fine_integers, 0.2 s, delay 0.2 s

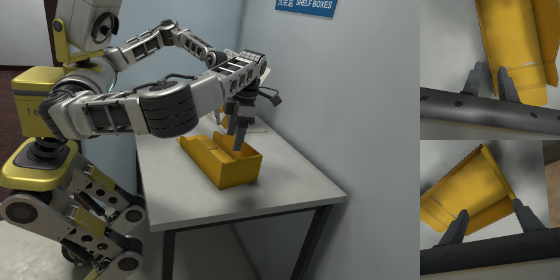R 464 -184 918, -5 4 -100, -2 -100 -4, 75. L 478 2 889, 15 -45 -88, -98 4 -19, 27. Base. Camera 251 -837 1257, 19 87 -46, 98 -16 11
46351,-18413,91839,-30988,349,712,7517,47843,247,88925,19364,-21076,6666,2725,0,0,0

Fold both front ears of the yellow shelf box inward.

44055,-13156,92204,-29332,4279,1570,9307,44995,3588,88438,16221,-24368,6947,1969,1,10,5
